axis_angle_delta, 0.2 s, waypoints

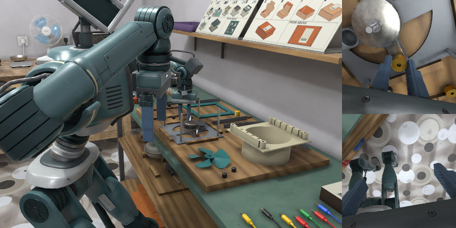R 299 -268 1099, 0 0 -100, 0 -100 0, 110. L 269 423 869, 0 1 -100, -99 10 0, 24. Base. Camera 441 -858 1333, -17 93 -33, 98 18 1

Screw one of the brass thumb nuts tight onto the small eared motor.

left position: 0.0 0.0 0.0; rotation: 0.00 0.00 -1.00 3.2; gripper: 0.0
base: 0.0 0.0 0.0
